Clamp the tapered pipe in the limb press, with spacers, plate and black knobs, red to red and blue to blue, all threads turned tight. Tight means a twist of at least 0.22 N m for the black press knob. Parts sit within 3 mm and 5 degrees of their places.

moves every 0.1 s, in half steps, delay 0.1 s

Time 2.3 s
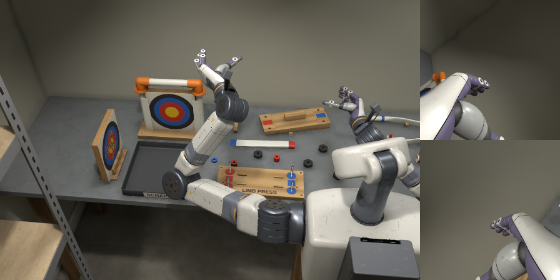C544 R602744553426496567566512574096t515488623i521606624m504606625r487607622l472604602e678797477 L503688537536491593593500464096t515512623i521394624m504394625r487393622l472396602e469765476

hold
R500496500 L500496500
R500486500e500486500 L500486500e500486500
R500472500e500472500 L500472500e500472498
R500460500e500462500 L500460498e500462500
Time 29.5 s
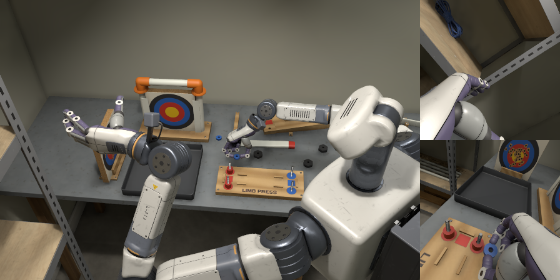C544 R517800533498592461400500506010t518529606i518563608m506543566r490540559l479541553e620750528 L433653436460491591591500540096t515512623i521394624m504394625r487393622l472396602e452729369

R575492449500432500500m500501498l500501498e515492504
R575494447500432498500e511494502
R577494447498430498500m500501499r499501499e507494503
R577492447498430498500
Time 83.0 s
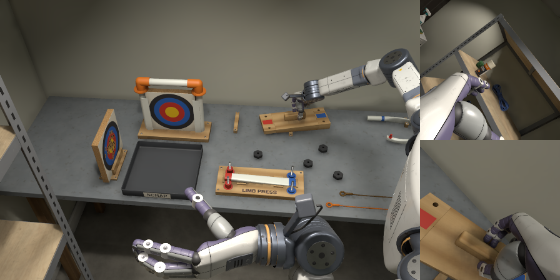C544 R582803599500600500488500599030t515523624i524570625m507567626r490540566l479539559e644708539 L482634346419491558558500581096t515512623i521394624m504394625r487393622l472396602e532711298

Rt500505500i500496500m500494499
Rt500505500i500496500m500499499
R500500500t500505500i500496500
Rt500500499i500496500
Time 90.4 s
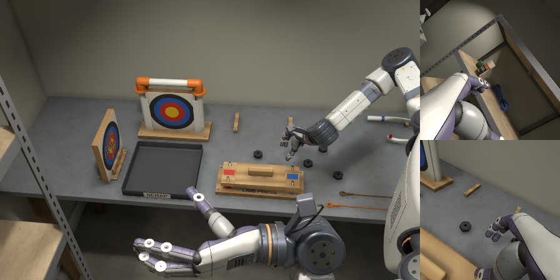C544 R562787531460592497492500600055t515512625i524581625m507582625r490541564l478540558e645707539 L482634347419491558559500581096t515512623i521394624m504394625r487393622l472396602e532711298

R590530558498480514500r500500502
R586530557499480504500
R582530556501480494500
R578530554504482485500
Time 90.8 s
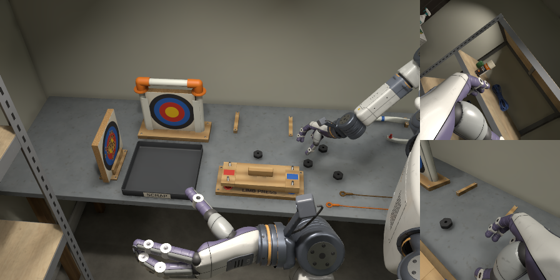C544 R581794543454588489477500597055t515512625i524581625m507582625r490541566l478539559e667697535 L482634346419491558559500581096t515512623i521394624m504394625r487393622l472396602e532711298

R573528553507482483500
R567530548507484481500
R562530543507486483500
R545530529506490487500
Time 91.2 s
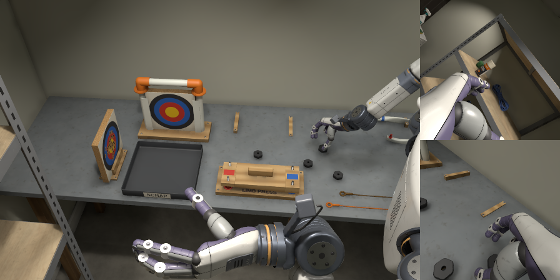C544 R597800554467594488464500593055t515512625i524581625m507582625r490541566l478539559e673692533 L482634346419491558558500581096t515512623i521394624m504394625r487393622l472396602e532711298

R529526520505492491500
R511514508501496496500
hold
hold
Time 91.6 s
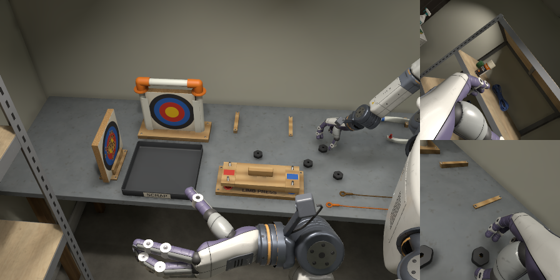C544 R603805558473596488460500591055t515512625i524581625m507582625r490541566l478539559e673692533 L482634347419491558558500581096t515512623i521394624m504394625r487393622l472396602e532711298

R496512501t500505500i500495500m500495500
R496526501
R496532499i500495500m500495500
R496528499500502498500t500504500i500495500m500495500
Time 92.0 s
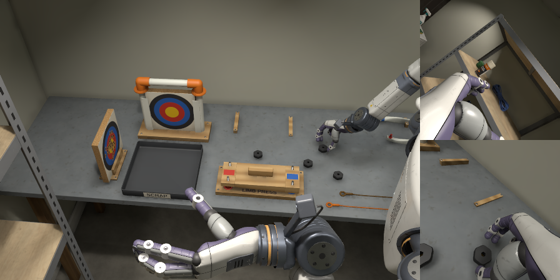C544 R602808558473596488460500592047t515516625i524577625m507577625r490541566l478539559e671694534 L482634346419491558558500581096t515512623i521394624m504394625r487393622l472396602e532711298

R498520498t500504500i500495500m500495500
R498512498t500504500i500495500m500495500
R500506500t500505500i500495500m500495500
Rt500505500i500495500m500495500
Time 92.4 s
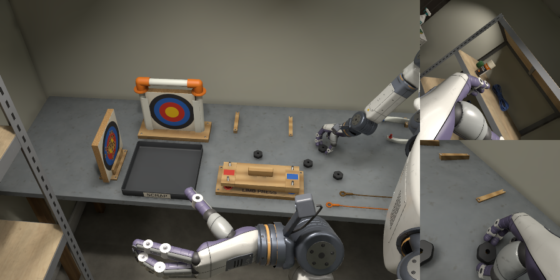C544 R602812558474596488460500592037t515520625i524571625m507572625r490541566l478539559e668697535 L482634346419491558558500581096t515512623i521394624m504394625r487393622l472396602e532711298

Rt500505500i500495500m500495500
Rt500501500i500499500m499500500
Rt500508498i499497499m500498499r500500499
R498500500t501515496i499495498m500495498r500500497l501500498
R488496498t501519495i499492498m500492497
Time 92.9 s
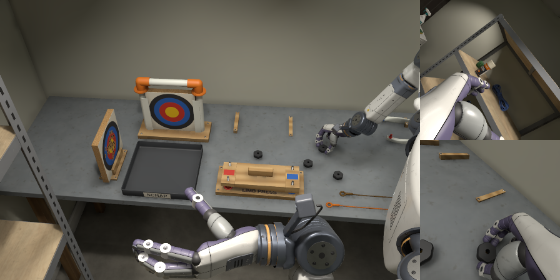C544 R602812558474596488461500592032t515522625i524569626m506569625r490541566l478539559e668697535 L482634346419491558558500581096t515512623i521394624m504394625r487393622l472396602e532711298

R475490496t501517496i499491498r500500497l501501497
R463484494i499490498m500491497r500500497
R456482491l501500498
R452480490500498500500r500500497l500500498
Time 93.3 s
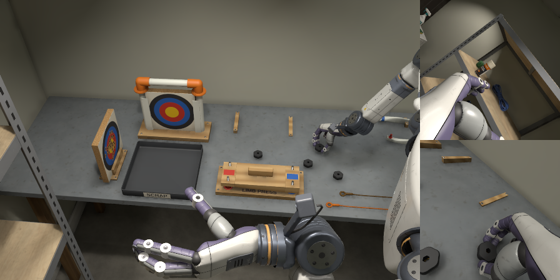C544 R597811557474596489461500592029t515524624i524568625m506569625r490541562l479540556e667698535 L482634347419491558558500581096t515512623i521394624m504394625r487393622l472396602e532711298

R450480492
R445478489500496500500t502517496r500500497l500500498
R441478485500494500500
R434476480500488500500r500501497l500501498
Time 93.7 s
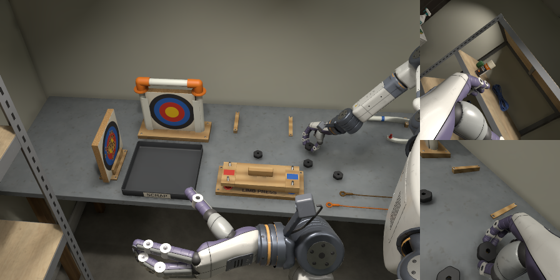C544 R586806555474596488459500591029t515524624i525568625m507569625r490540560l479540554e664699536 L482634346419491558558500581096t515512623i521394624m504394625r487393622l472396602e532711298

R430476479500482500500
R425476474500476500500
R422476470500470500500r500501499l500501499e467508509
R424478466500466500500e463508508
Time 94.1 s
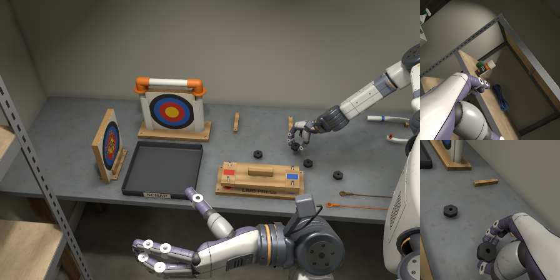C544 R571801549476596485448500585029t515524624i525568625m507569625r490541557l478541552e659702538 L482634346419491558558500581096t515512623i521394624m504394625r487393622l472396602e532711298

R428478465502466500500e461504508
R434480466502466500500i498491498r499501499
R434480468500464500500
R434482466500464500500
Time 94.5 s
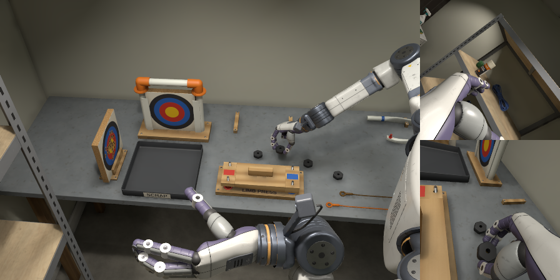C544 R555796542481596480428500569029t515524624i524568625m507569625r490542556l478542551e650703539 L482634346419491558558500581096t515512623i521394624m504394625r487393622l472396602e532711298

R429482465500464500500
R433482464500464500500
R434480466500464500500e432478503
R432482466500466500500
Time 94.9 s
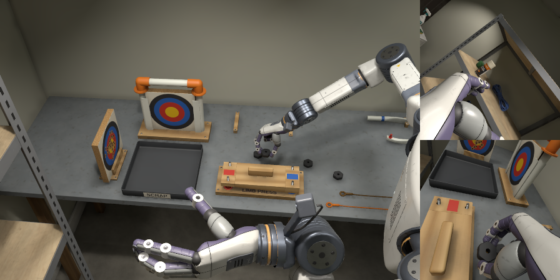C544 R541792534487596475412500547029t515524624i524568625m507569625r489543556l478542551e639703540 L482634347419491558558500581096t515512623i521394624m504394625r487393622l472396602e532711298

R430480467502466500500e430488495
R431482464502464500500e440508491
R431484463500464500500
R429492459500466500500
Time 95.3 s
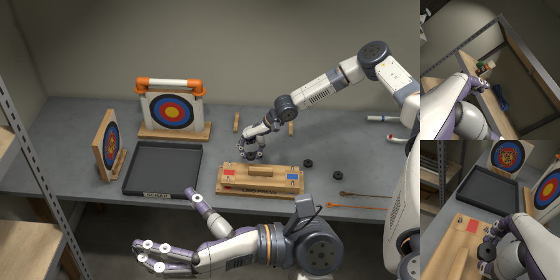C544 R526788526494596474403500522029t515524624i524568625m507569625r489543556l478542551e623701539 L482634346419491558558500581096t515512623i521394624m504394625r487393622l472396602e532711298

R430500455500470500500
R438514455500478500500
R449526460500488502500
R465530469
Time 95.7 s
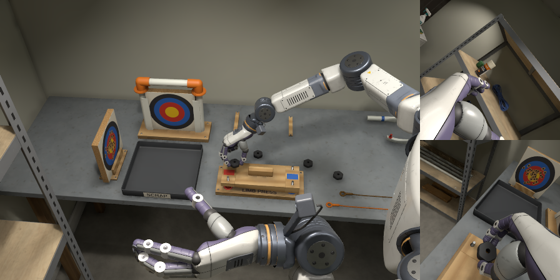C544 R511788517501596473400501500029t515524624i524568625m507569625r489543556l478542551e609707535 L482634346419491558558500581096t515512623i521394624m504394625r487393622l472396602e532711298

R478524479
R490512489500500500500
hold
hold
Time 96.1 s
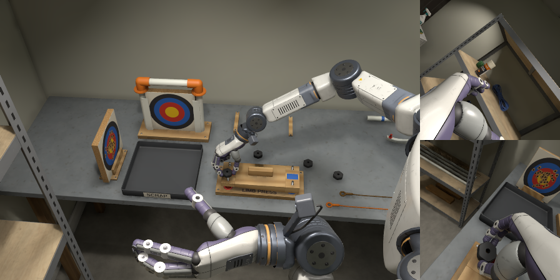C544 R506793512501596473400500498029t515524624i524568625m507569625r489543556l478542551e603711531 L482634346419491558558500581096t515512623i521394624m504394625r487393622l472396602e532711298

hold
R502502498
R505502495e500490502
R505502495
R502500498
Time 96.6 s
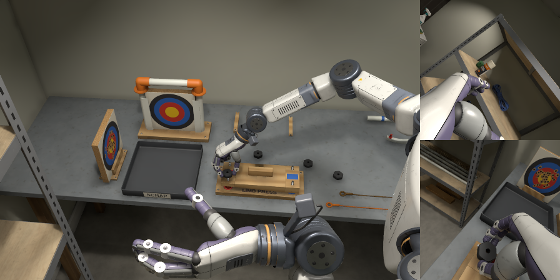C544 R506794511501596473400500498029t515524624i524568625m507569625r489543556l478542551e603710532 L482634346419491558558500581096t515512623i521394624m504394625r487393622l472396602e532711298

R500504500
R500508500
R500510500
R500512500
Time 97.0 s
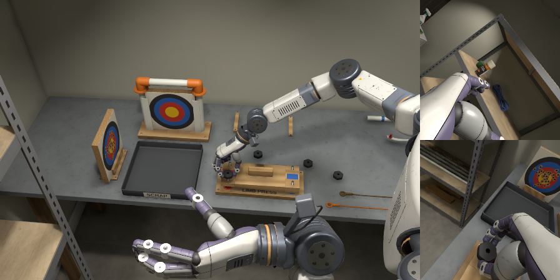C544 R506794511501596473400500498029t515524624i524568625m507569625r489543556l478542551e603711531 L482634346419491558558500581096t515512623i521394624m504394625r487393622l472396602e532711298

R500512500
R500510500
R502508500
hold
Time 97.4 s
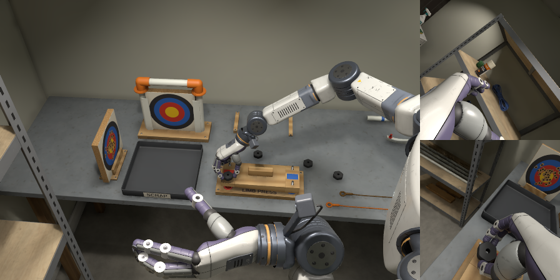C544 R506797511501596473400500498029t515524624i524568626m507569625r489543556l478542551e602712531 L482634346419491558558500581096t515512623i521394624m504394625r487393622l472396602e532711298

hold
R500502498504494499500t501512497i499493498m499494498
R500502498508488499500t500504499i500498499m500498499
R502502498510484500500t500499500i500501500m500501500
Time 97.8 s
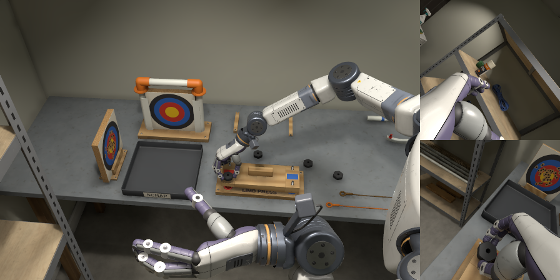C544 R506797511501597474400500497029t515524624i524568625m506568625r489543556l478542551e602713531 L482634347419491558558500581096t515512623i521394624m504394625r487393622l472396602e532711298

R502502498512480502500t500497500i500503500m501503500
R502500498514476502500t500495500i500505500m500505500
R499500496512478502500t500491500i500510500m500509500r500500503l501498503
R487500494508486501500t500494500i500508500m500509500r500499504l500499503
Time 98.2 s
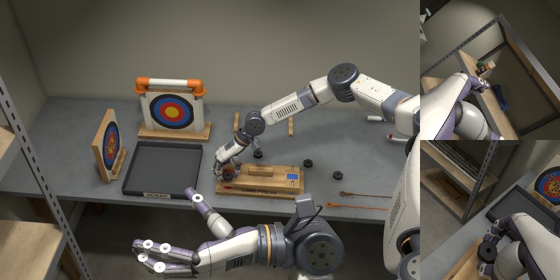C544 R507797511503599483402500482036t515521624i524571625m507572625r489543556l478542551e601713530 L482634347419491558558500581096t515512623i521394624m504394625r487393622l472396602e532711298

R478500491i499504500m500504500r500498507l501498505
R477500485r500499504l500499502
R480500479t500501500r500501504l500500502
R478498477t501505500r500500502l500500502
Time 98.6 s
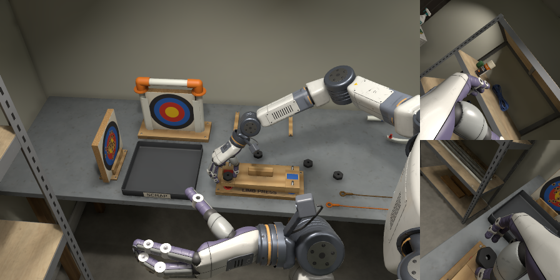C544 R503798509504599487403501476053t514511624i524578625m506579625r490541562l478540556e598714528 L482634346419491558558500581096t515512623i521394624m504394625r487393622l472396602e532711298

R475498482t502509500r500500502
R470500491t501513500e473500484
R468500501t498515499r500500501l501500501
R468498513t495517499r500499501l501500501
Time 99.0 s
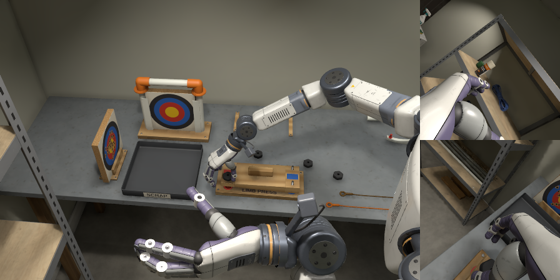C544 R500798505505599487403501476058t520505624i523578625m506579625r490541564l478540558e593714525 L483634346419491558558500581096t515512623i521394624m504394625r487393622l472396602e532711298

R476498528t492516499
R490500536t489509499r500499501l500500501
R504504536t488502500
R517504530t489496500l500499501
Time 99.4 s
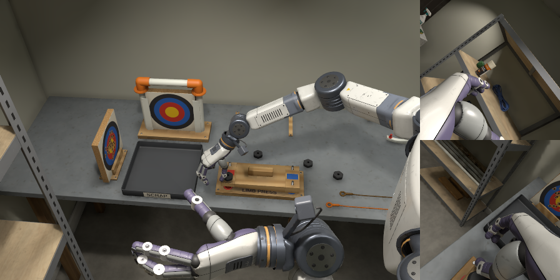C544 R494797508504599487403501476037t520527623i523578625m506579625r490540566l479540559e590716523 L481635346419491558558499581096t515512623i521394624m504394625r487393622l472396602e532711298

R524504522t492491501
R528504512t496487502
R530504499t500484502
R527504490t503485502
